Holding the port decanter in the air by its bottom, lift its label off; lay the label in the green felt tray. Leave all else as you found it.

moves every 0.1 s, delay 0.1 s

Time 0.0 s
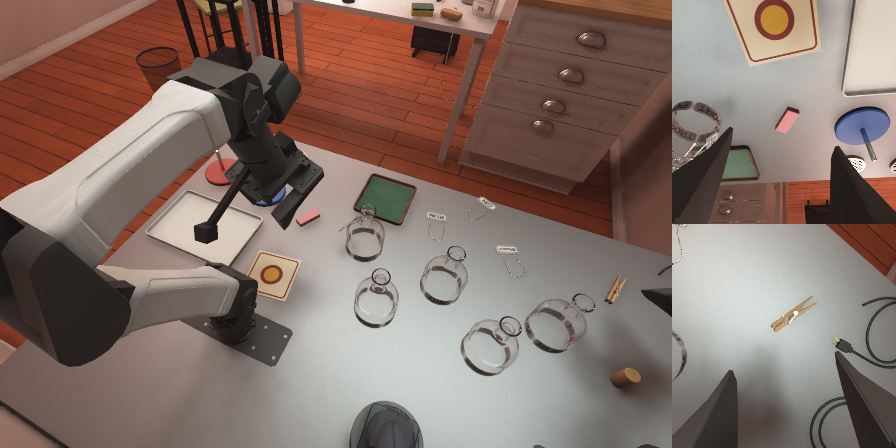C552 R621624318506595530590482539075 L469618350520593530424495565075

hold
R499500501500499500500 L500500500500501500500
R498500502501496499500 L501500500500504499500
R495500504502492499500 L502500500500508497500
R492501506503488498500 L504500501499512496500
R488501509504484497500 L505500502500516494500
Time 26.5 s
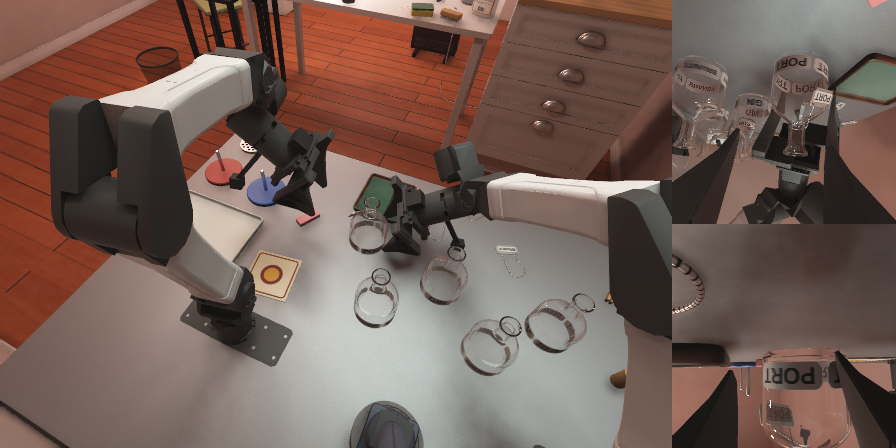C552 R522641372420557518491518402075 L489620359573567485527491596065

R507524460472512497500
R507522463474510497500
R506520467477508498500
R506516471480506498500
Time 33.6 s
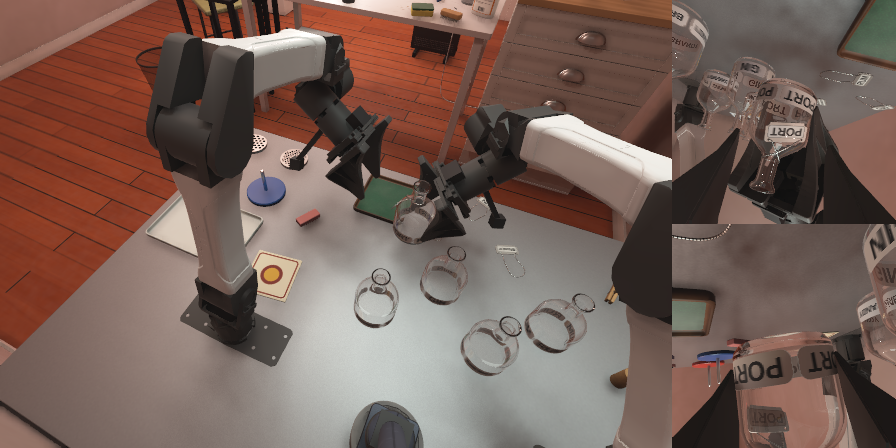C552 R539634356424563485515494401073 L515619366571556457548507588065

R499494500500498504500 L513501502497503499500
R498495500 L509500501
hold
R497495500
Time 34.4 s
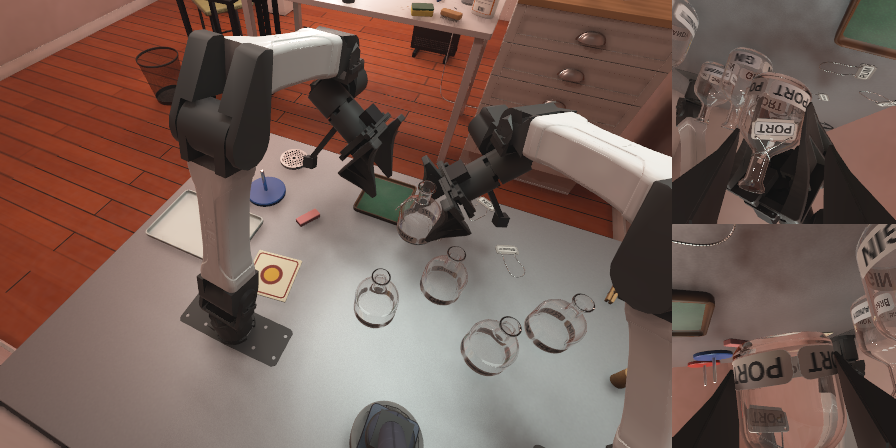C552 R540634356424563483516494402073 L519619367570555454550508586064

L505500497497501501497
L508501494495502501500
L510502492494502502497
L512503490493502502500
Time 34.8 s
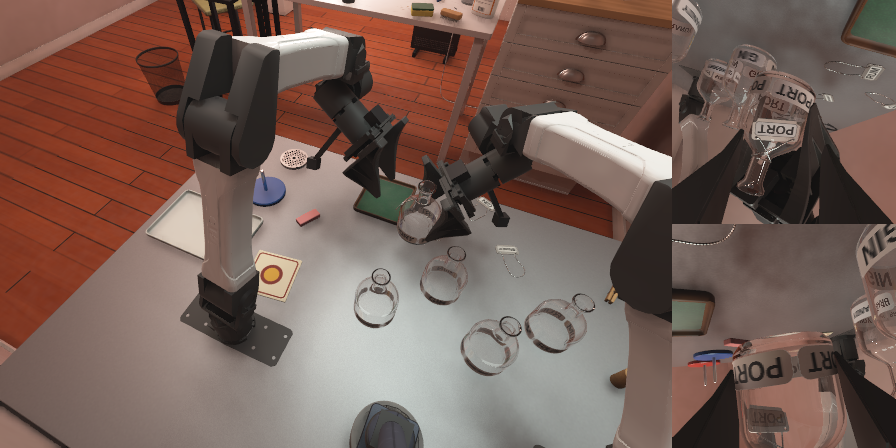C552 R540634356424563483516493402073 L521620366568554451551513585056

L512504489493502502500
L511504490494501502500
L509504492496501502500
L507503494
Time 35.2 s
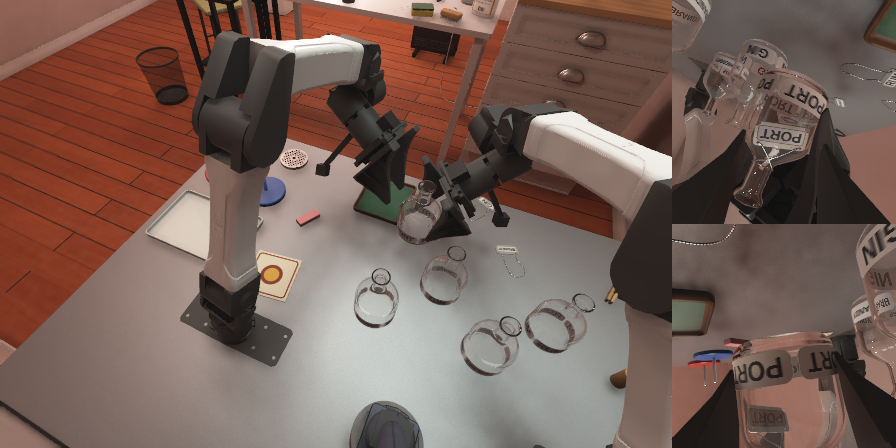C552 R540634356424563483516494402073 L525621362566552445553521582056

L504502496499500500500
L502501498
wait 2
L502500499
L504500497499500500497
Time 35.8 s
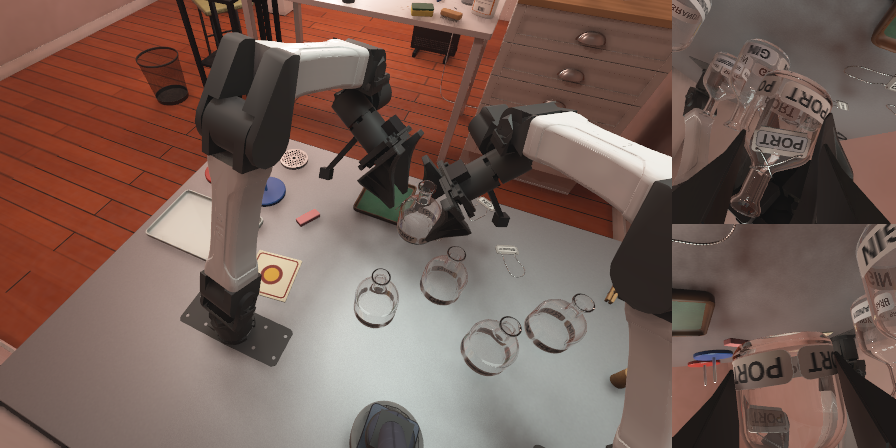C552 R540634356424563483516494402073 L526622361565552444553522582056

L505501496
L505502496
L504502496
L503501497
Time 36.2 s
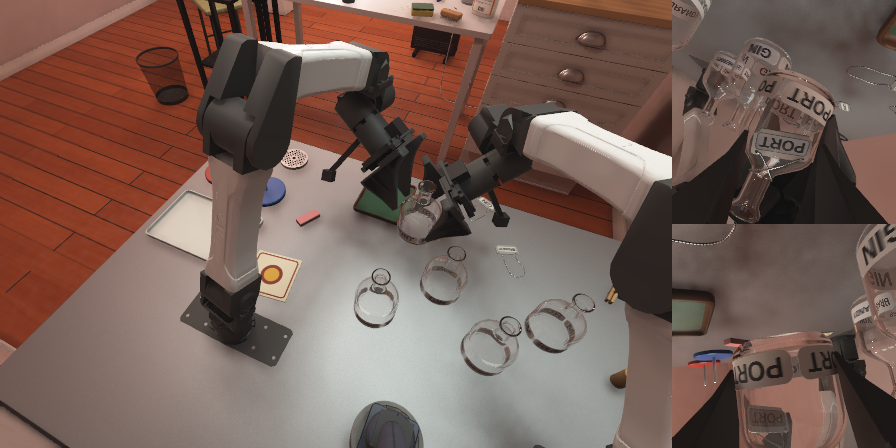C552 R540634356424563483516494402073 L528623360565551444553523582053

L502500498500500499500
L501500499
hold
L500499499500500500497
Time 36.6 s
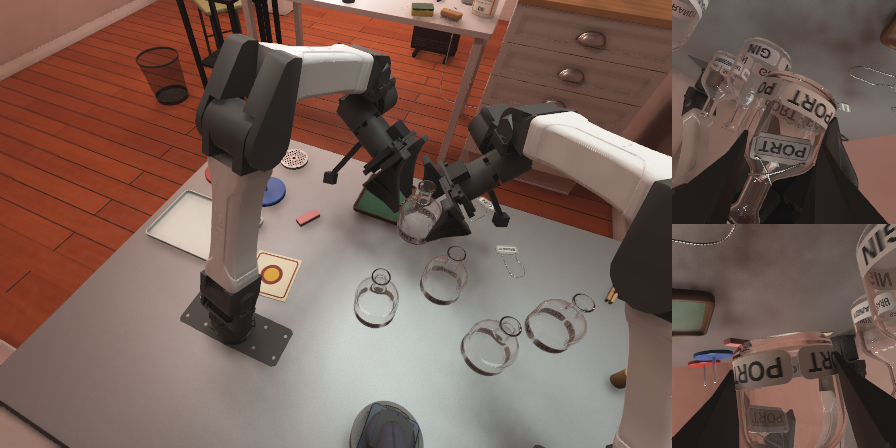C552 R540634356424563483516494402073 L528623359565551444553522582053

hold
L500500500500500500497
hold
L501500500500500500497
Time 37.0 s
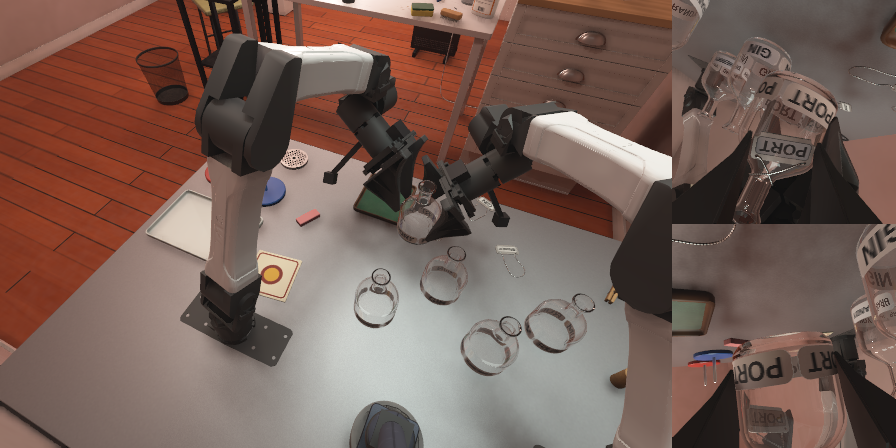C552 R540634356424563483516494402073 L528623359565551444553522582047

hold
L500500500500500500497
hold
L500500500500500500497
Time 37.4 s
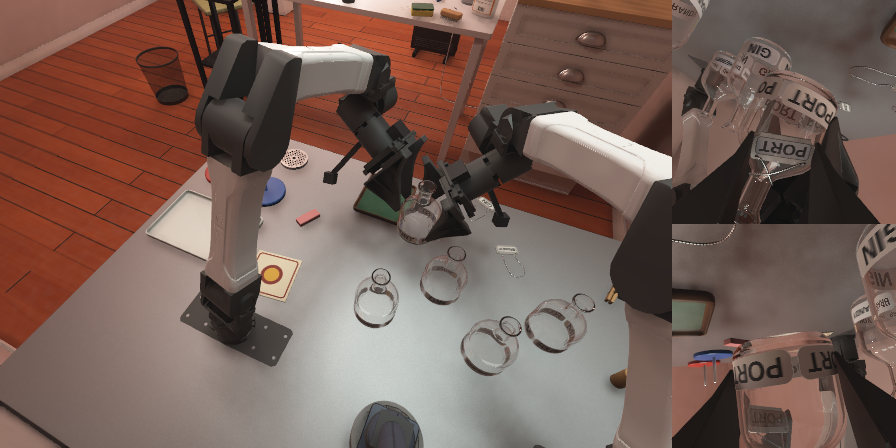C552 R540634356424563483516494402073 L528623359565551444553522582044

hold
L501500500500500500497
hold
L500500500
hold
L500499499502501498497
L500498499505502496500
L500496499510503494500
L500495500514504492500
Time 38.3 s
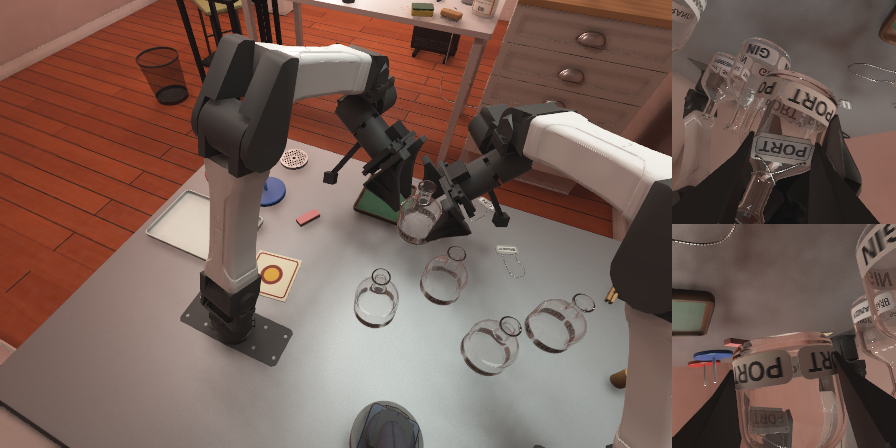C552 R540634356424563483516493402073 L528622359566552446555515582044

L499494500517505490500
L498493500518506489500
L499493499518506488500
L499492499519506488500
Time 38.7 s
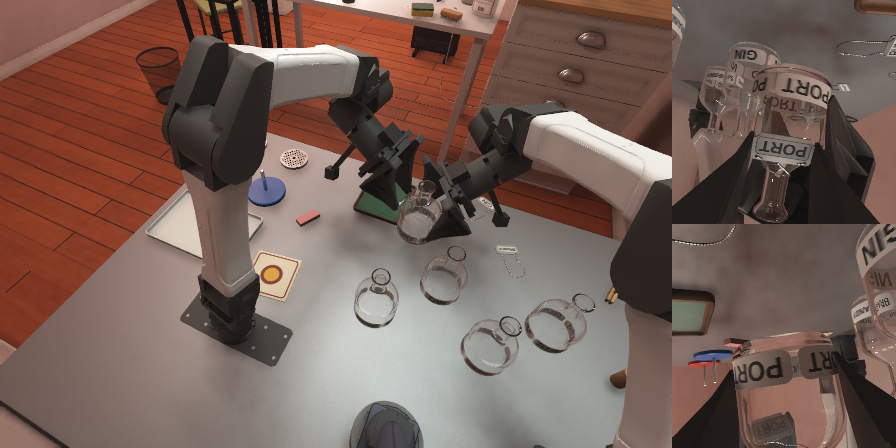C552 R540634356424563483516493402073 L528620359570553453561489578044

L499490498519504489500
L499487496519502490500
L499483493519500491500
L499480492520499491500
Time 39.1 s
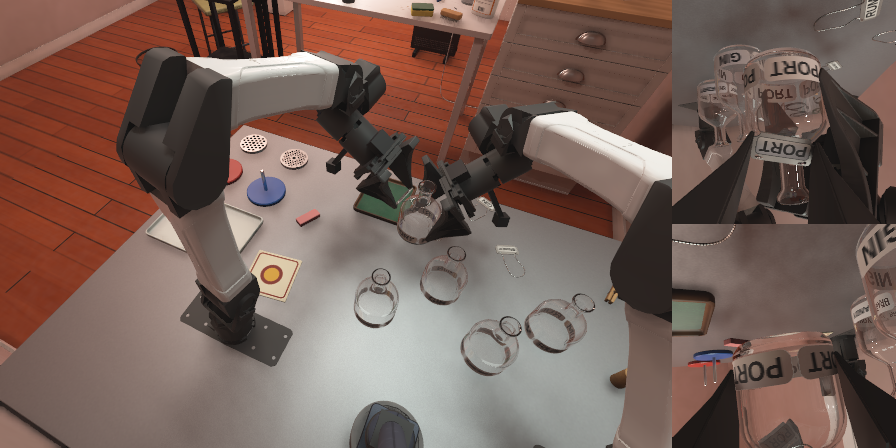C552 R540634356424563483516493402073 L527615357576554463560463571044

L500481492520499491500
L502483492520500492500
L504485492518502493500
L506485492515504494500
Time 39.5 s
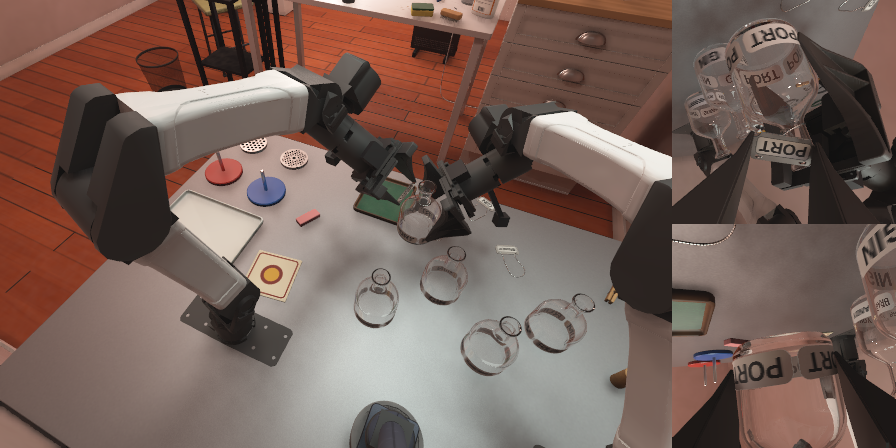C552 R540634356424563483516493402073 L528609354581553476555441558044

L509484493510503497500
L511484495
L512485498498498500500
L511488500492495501500
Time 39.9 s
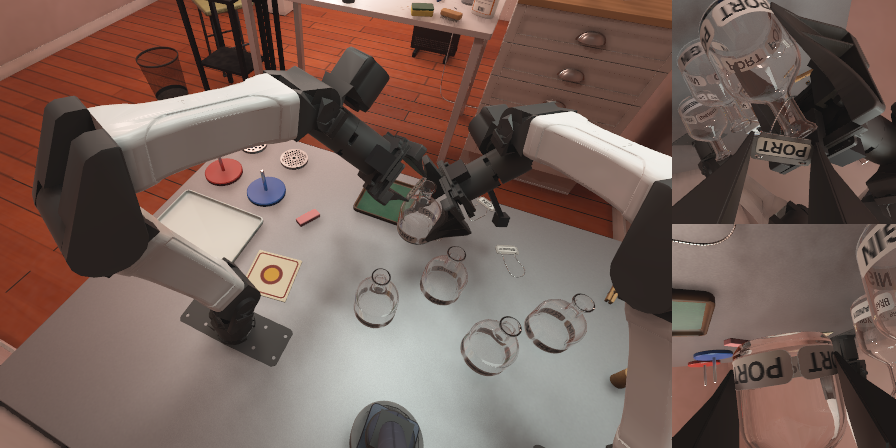C552 R540634356424563483516493402073 L531603352582553479555435553044

L510491502487492503500
L508494504484490504500
L506495505482488505500
L504495506481488505500
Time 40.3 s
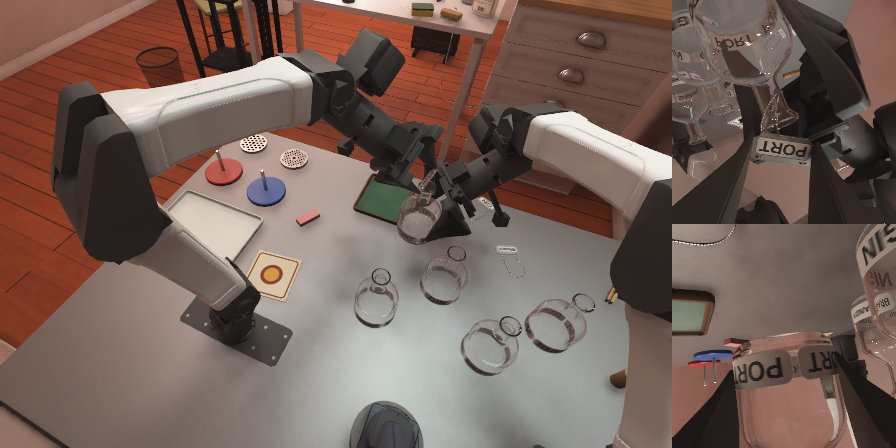C552 R540634356424563483516493402073 L534600353583552479550449570044

L502494507481488505500
L500493508482489504500
L499492508482489504500
L499492507483490504500
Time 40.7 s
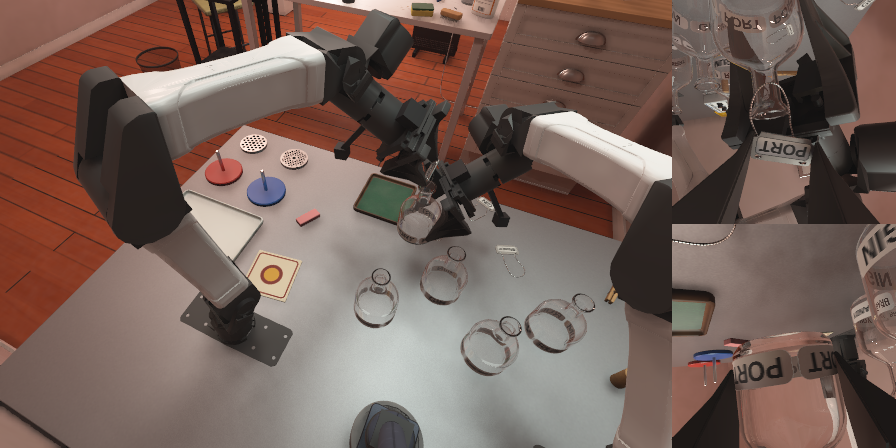C552 R540634356424563483516493402073 L535598356583552479542468585044

L498493506487492503500
L498495504491494502500
hold
L500499500497499501500
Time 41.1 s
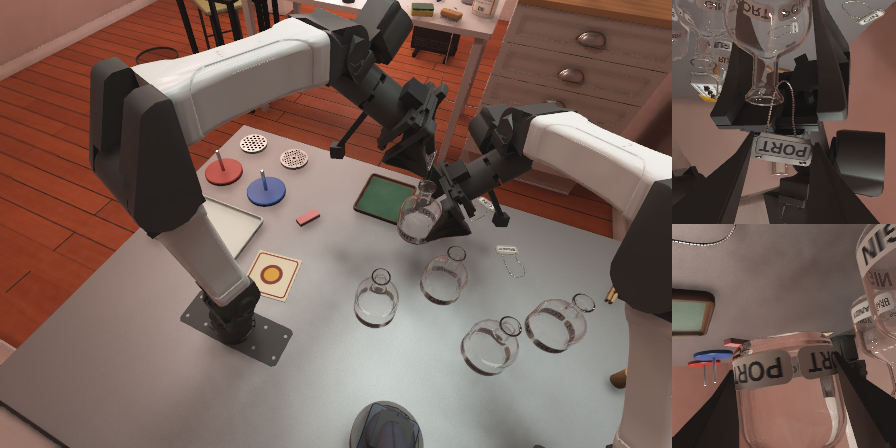C552 R540634356424563483516493402073 L534596358583552479534484593044

hold
hold
hold
hold
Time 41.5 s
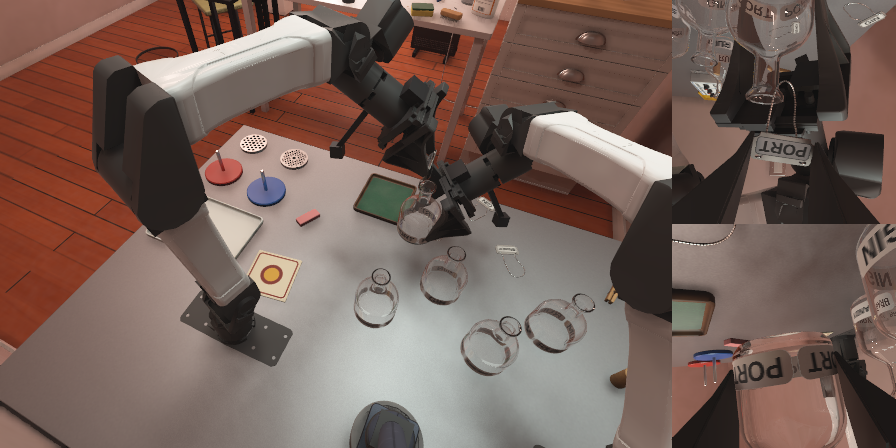C552 R540634356424563483516493402073 L534596358582552479534484593044

hold
hold
hold
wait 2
L498499501499499500500
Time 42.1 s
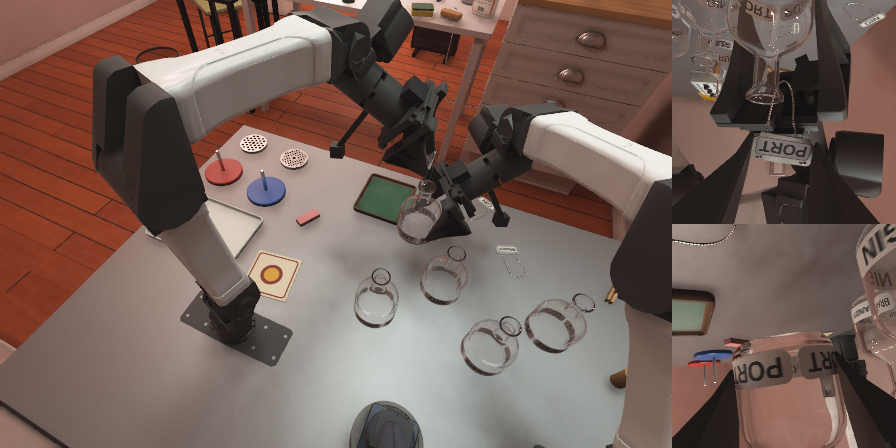C552 R540634356424563483516493402073 L534596358582552479534484593044

L496498502498498501500
L493498505496496502500
L490499508496494503500
L487501513495491505500
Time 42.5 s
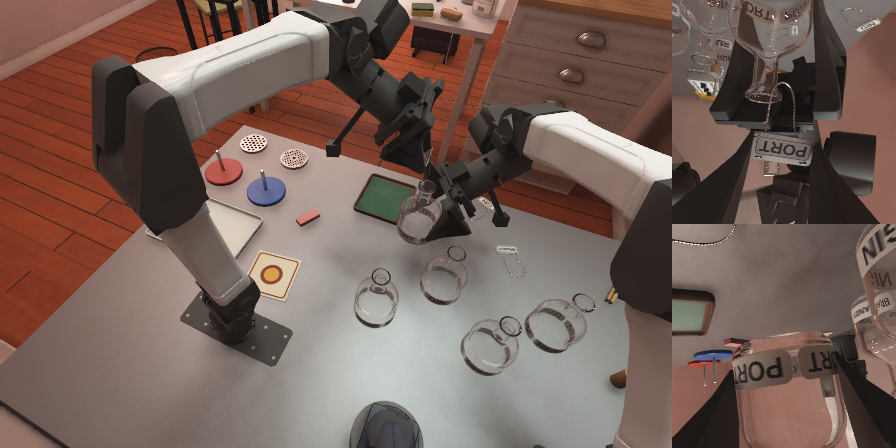C552 R540634356424563483516493402073 L532595360582554481530488595044

L485503516495489507500
L484507520495486508500
L483510523495484510500
L484514525495482511500
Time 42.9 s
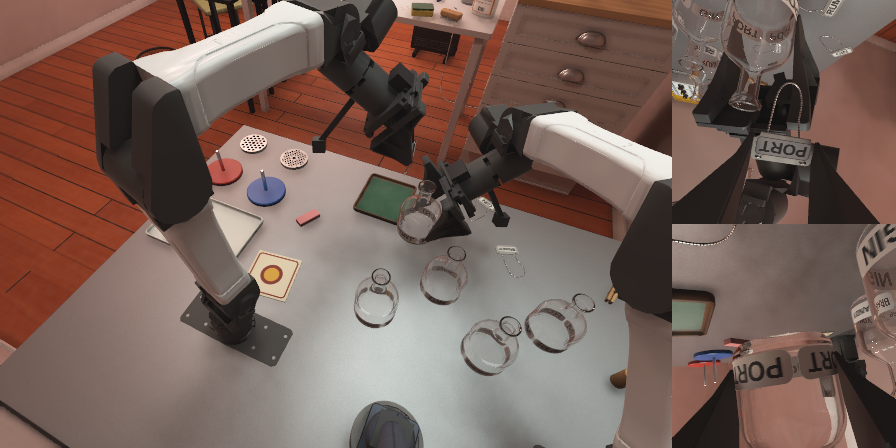C552 R540634356424563483516493402073 L526598367579561491514497599044

L486518526495481512500
L490523527495481513500
L493527528496482513500
L498529527496482513500
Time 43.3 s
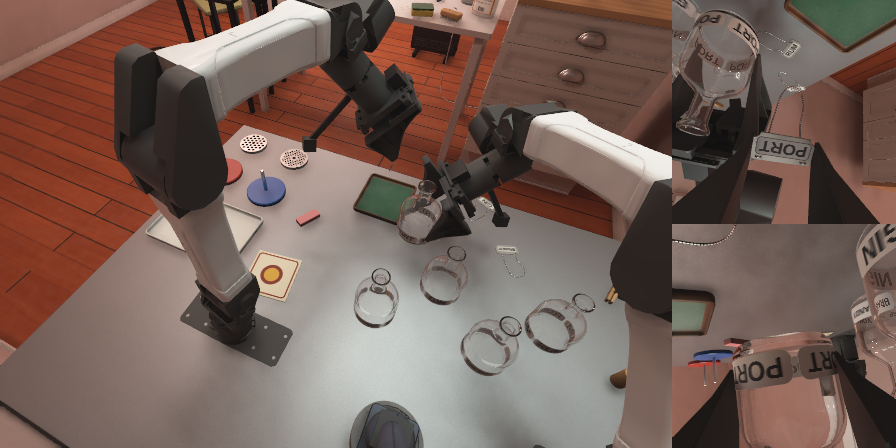C552 R540634356424563483516494402073 L523604376570572503493502600044

L502532526496482513500
L505537525497482514500
L508540521497483513500
L511540517498484512500
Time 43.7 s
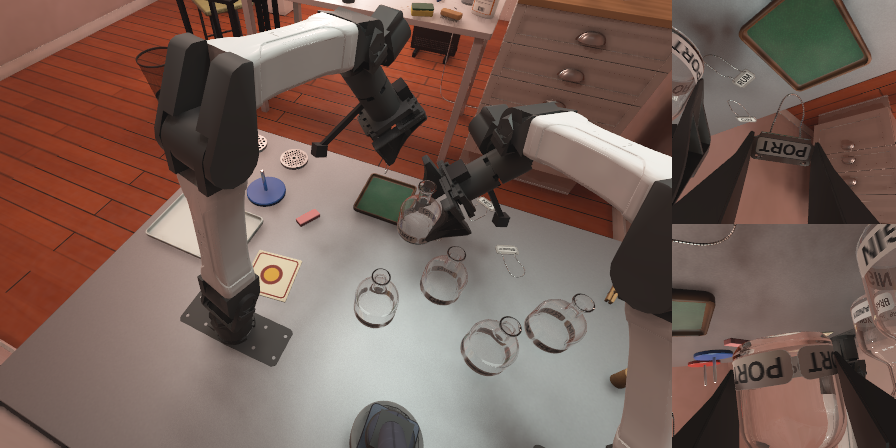C552 R540634356424563483516494402073 L524619386552584515467503594044

L512537513498485511500
L512532509499488509500
L511527506500490507500
L509519503500493505500
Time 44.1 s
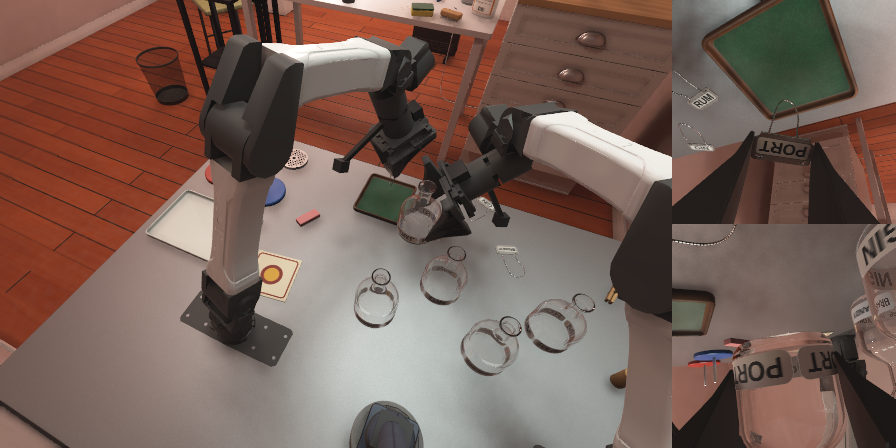C552 R540634356424563483516494402073 L528631390538590522452499588044

L507513501500495503500
L505507500500498502500
hold
hold
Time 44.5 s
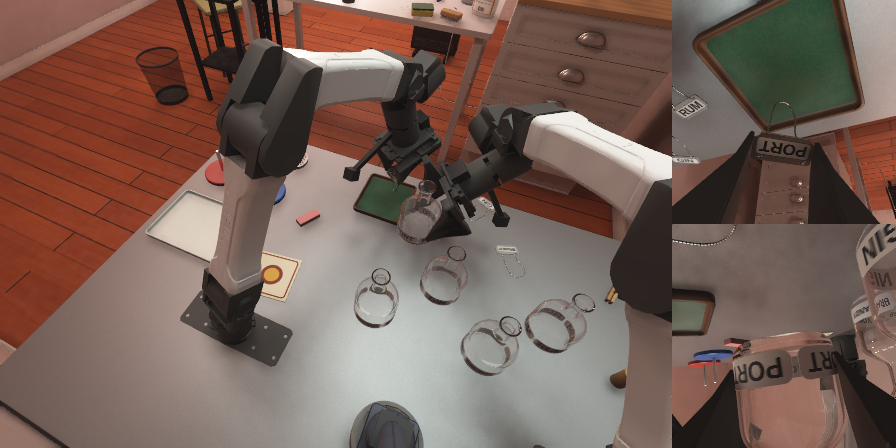C552 R540634356424563483516494402073 L530635390535591523449498586044

hold
hold
hold
L501504501499499500500
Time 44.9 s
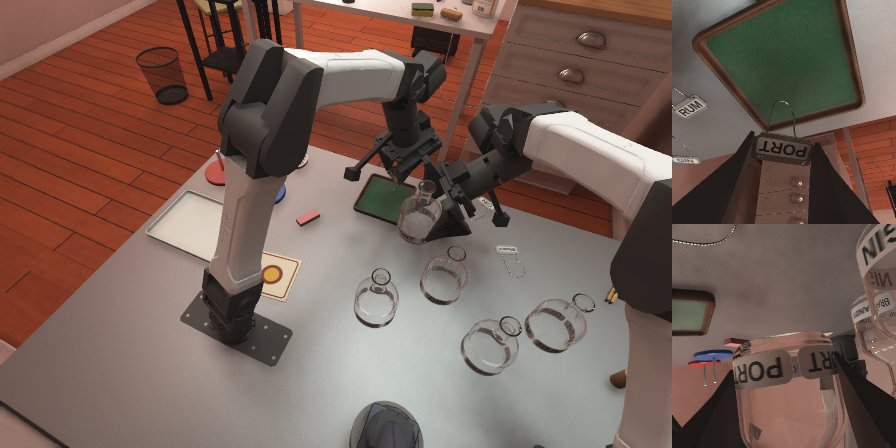C552 R540634356424563483516494402073 L530635390535591523449498586044

L501508501
L500513499497499501500
L497518497496499502500
L493522494496499503500
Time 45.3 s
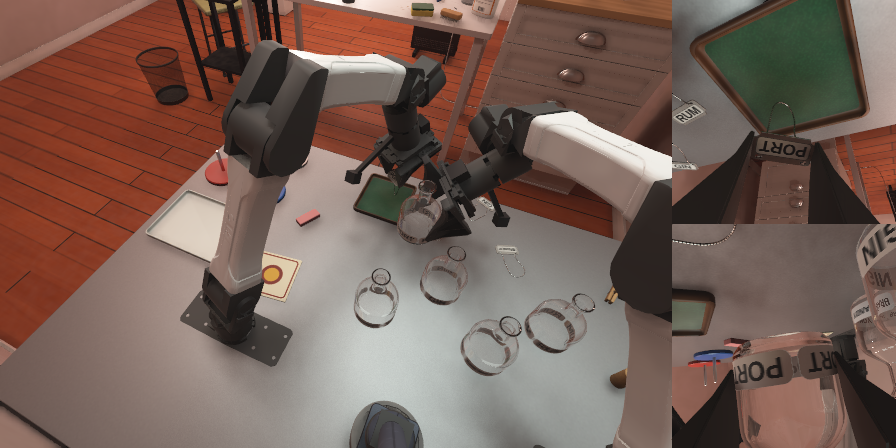C552 R540634356424563483516494402073 L530639390533592520448500585044

L488523492496499504500
L486521491496499504500
L487518491497499504500
L490515492498500504500
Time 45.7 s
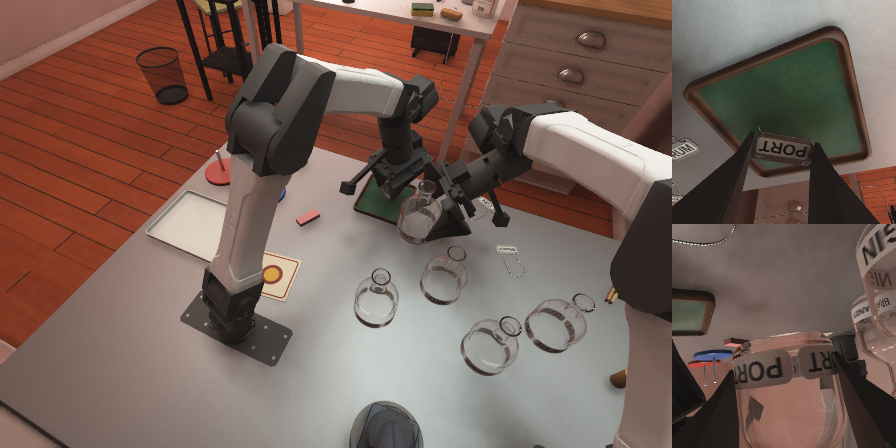C552 R540634356424563483516494402073 L525647386528595516447501585044

L492511495498500503500
L494507497
L497504498
L498502499500500501500
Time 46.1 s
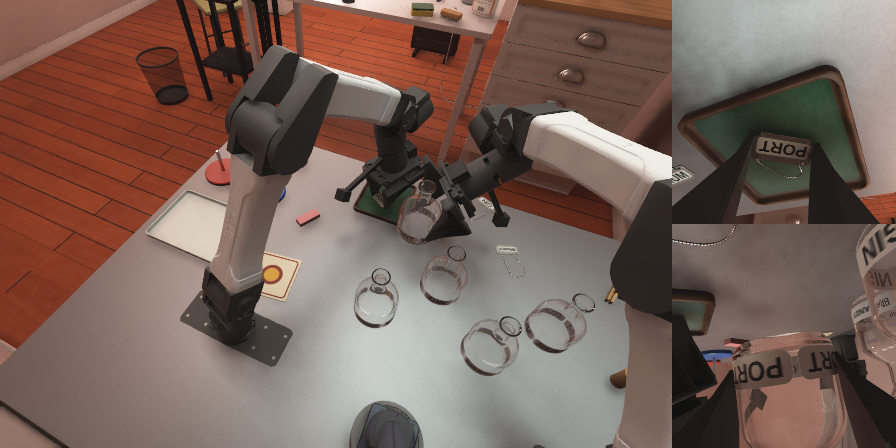C552 R540634356424563483516494402073 L523650385526596514447501585044

hold
hold
L500500500
L500500500500500500510
hold
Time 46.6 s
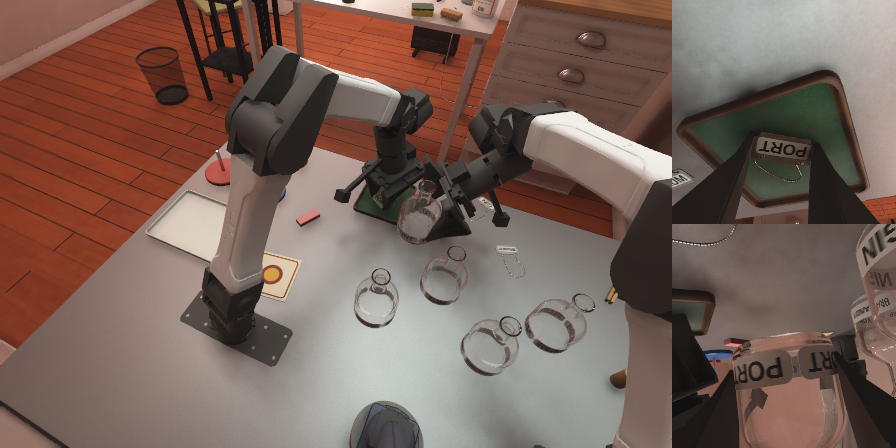C552 R540634356424563483516494402073 L523650385525596514447501585049

hold
hold
R495496501 L500496500
R493496501 L499491501500500500507
R492496502501501503500 L496484502
